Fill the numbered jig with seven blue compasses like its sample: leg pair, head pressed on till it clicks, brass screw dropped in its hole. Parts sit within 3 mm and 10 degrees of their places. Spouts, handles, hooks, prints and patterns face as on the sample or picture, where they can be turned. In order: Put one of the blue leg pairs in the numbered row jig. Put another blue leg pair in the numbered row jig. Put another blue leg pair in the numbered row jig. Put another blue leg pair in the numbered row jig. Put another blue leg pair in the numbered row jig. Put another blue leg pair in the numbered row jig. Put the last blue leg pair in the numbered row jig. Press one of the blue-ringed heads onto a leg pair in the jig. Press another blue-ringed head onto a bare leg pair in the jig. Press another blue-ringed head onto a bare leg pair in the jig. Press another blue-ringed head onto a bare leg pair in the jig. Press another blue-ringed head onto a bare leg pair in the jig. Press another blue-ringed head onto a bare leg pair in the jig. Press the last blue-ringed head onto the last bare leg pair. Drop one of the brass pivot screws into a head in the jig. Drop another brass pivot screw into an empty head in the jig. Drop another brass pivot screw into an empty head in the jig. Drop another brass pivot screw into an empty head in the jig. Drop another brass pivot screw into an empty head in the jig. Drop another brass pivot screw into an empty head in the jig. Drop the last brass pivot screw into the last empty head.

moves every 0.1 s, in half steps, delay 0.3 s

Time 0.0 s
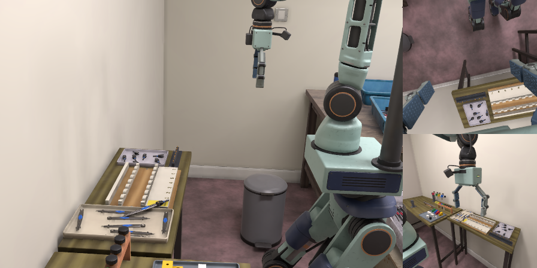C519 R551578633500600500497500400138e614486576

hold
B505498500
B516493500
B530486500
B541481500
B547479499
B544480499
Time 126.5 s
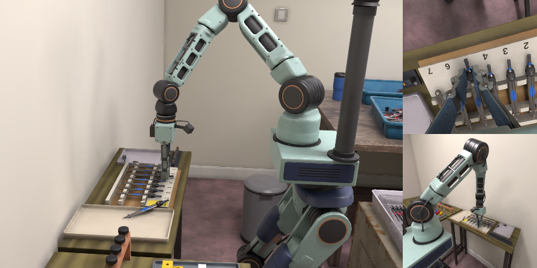C519 R475652604501600500495500400013e526515627

R488500501
R488500501
R488502501
R486502500
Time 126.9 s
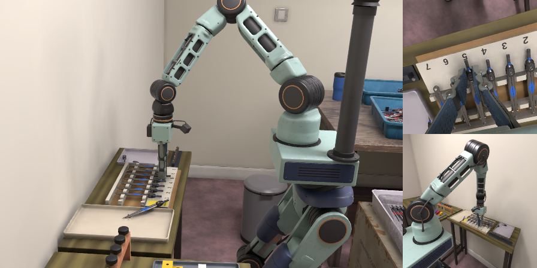C519 R472652604501600500495500400013e524516627

R500500500500500500500
hold
hold
hold
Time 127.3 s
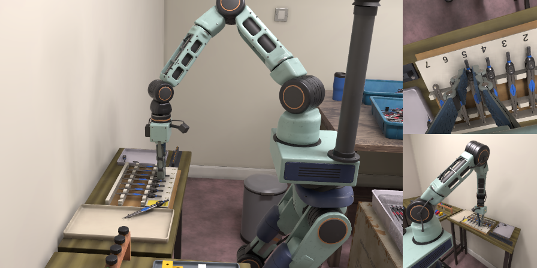C519 R472652604502600500495500400013e524516627

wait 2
R497502500501500502500
R494502499
R488502501
R484502502
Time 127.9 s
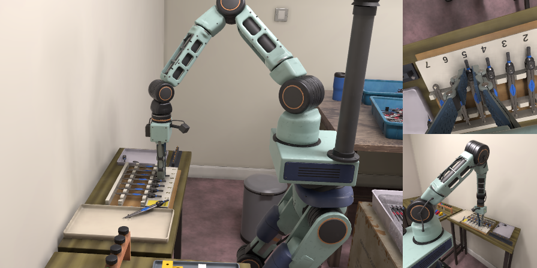C519 R472652604501600501495501400013e524516627

R481502501500500503500
R498502501500500500500
hold
hold
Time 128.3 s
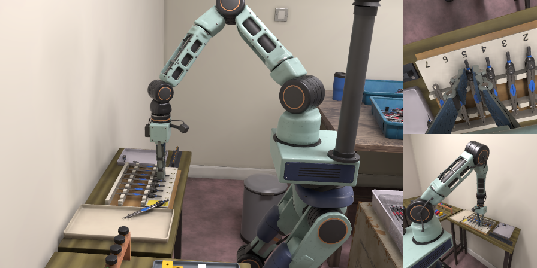C519 R472652604502600501495501400013e524517627

R497502500500500500500
hold
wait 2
R494502499500500503500
R490502500
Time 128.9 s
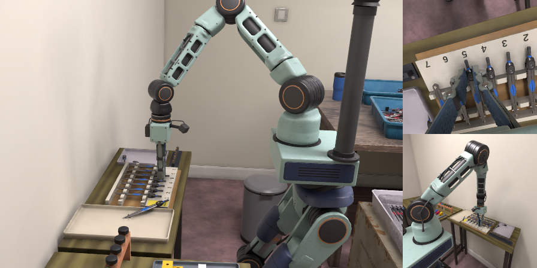C519 R472652604502600501495501400013e524516627

R484502502
R480502502
R476502500501500504500
R471502501
R467502502500500507500
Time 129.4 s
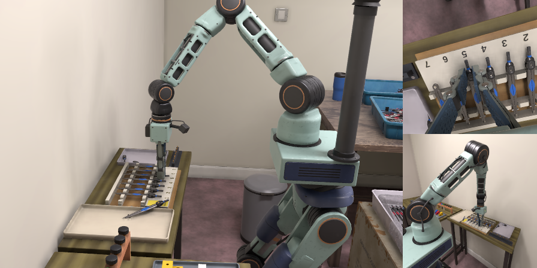C519 R472652604502600500495501400013e524517627

R462502502
R458502503500500510500
R497502500500500500500
R502504499500500500500
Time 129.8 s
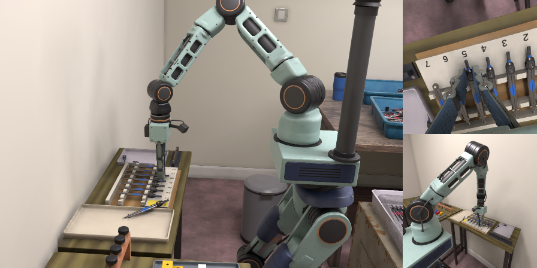C519 R471652604502600501495501400013e523517627

hold
hold
R500502500
hold
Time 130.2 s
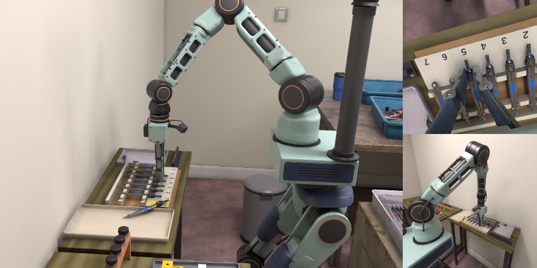C519 R471652604501600501495501400013e523516626

R500502500500500500510
R500502500500500500505
hold
hold
R500494500
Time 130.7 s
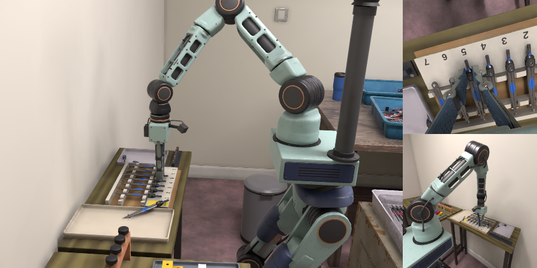C519 R471652604501600500495500400017e524516626

R500482500
R496466505501506502500
R485452520500526503500
R467448540500546503500
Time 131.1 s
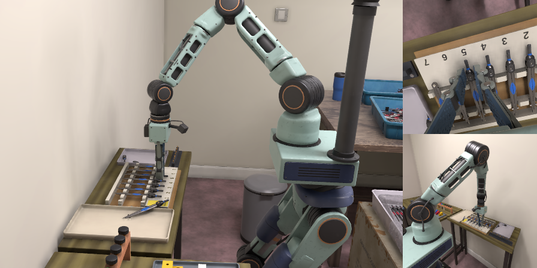C519 R471651604501600500495500400018e524515626

R444466567501560504500
R426488586501568504500e484522516
R423500592501568504500e472534520
R422500597503570505500e466538512
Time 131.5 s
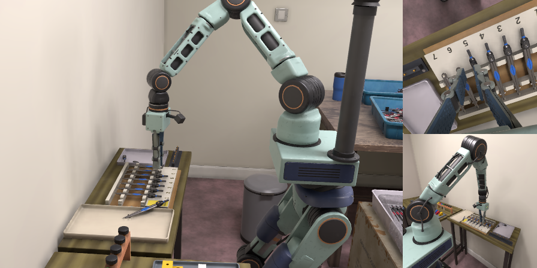C519 R465641611499600501471500404018e528512626

R422500594506570505500e462542505
R423504592506568505500
R426516586505566504500
R437528574505562504500
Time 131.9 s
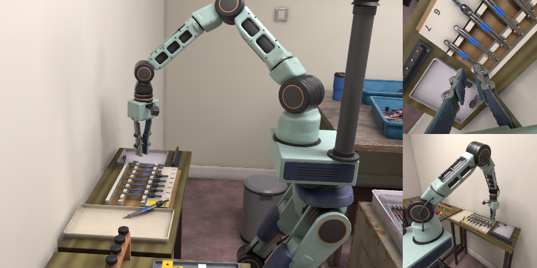C519 R449641631497600503426500432018e521521629

R462538544505546504500
R484536516504528502500
R495522503504512502500
hold
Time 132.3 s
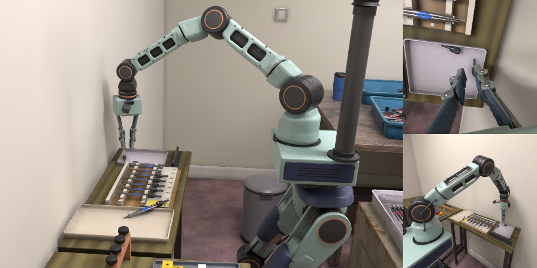C519 R434645648498600507403500474018e511533629

hold
hold
R503502480494500499492
R507506465489500498500
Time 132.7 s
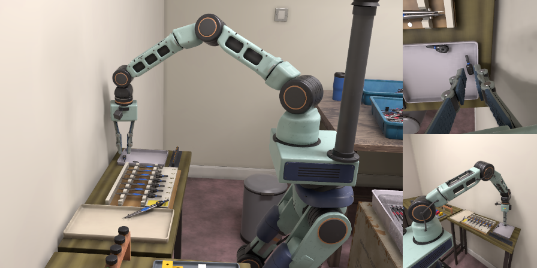C519 R433649649498600509402500482018e509535628

R507518468488502496500
R504530475488502496500
R501532487
R500522497
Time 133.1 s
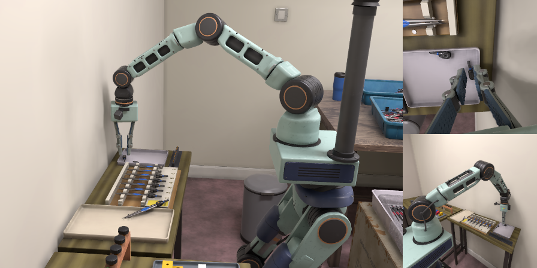C519 R434650645499600505402500483010e509536629

R502512499
hold
hold
hold
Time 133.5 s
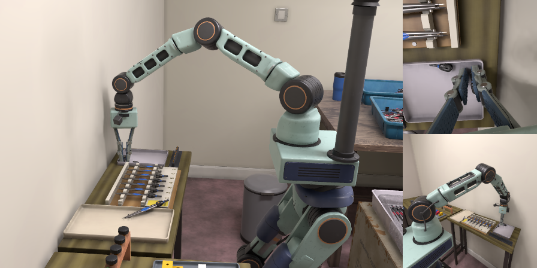C519 R435655642500600500401500483010e508539630

R498500501498500501497
hold
R501500502500500500500
hold
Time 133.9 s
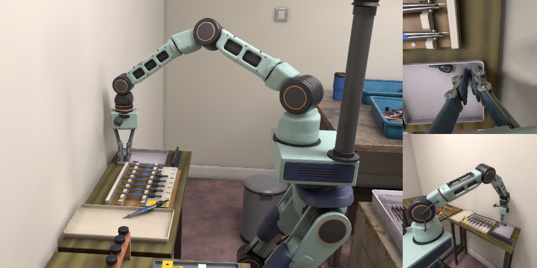C519 R435656642500600500401500483007e508539630

hold
hold
R503498500
R511496502
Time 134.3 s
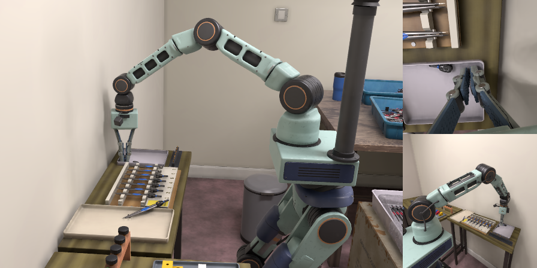C519 R435656642500600500401500483005e508539630

R518496504e513488511
R518502504
R511504502
hold
hold
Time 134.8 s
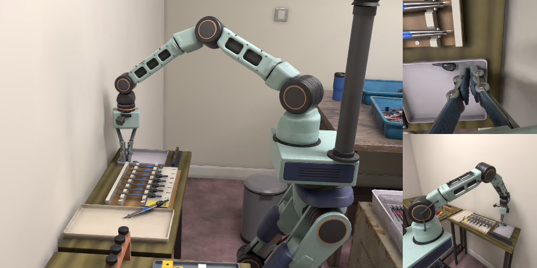C519 R437655643500600500401500483005e510537632

hold
R500500500500500500512
R500498500
hold
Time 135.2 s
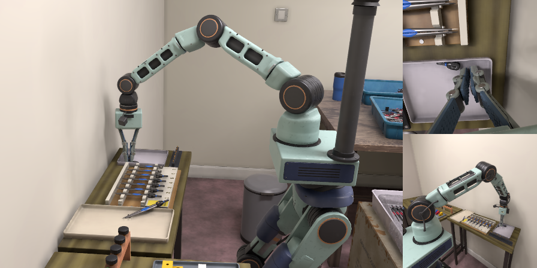C519 R438656643500600500401500483005e511537632

hold
R500492500
R500480500
R499470508503500500500
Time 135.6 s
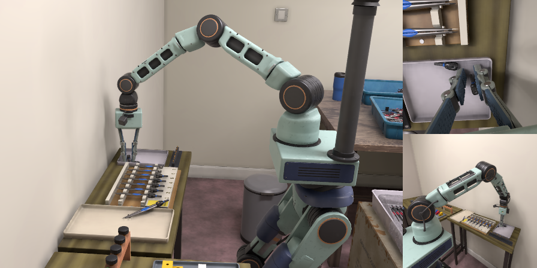C519 R438655643500600500401500483018e511536632

R495470521508500501500
R492478530513500501500
R493490535513500501500
R494498526508500501500
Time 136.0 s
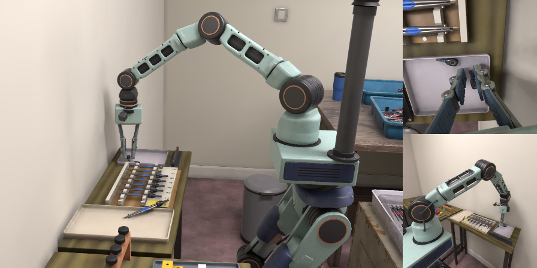C519 R438650645499600503401500483018e512533630

R498500514
hold
hold
hold
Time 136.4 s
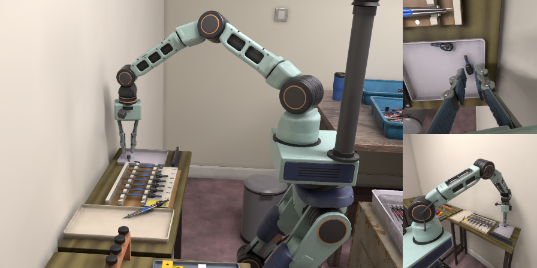C519 R437648651498600509401500483018e511533629

R502518499
R503534498501498502500
R503536498
R502522499500498500500
R500510500
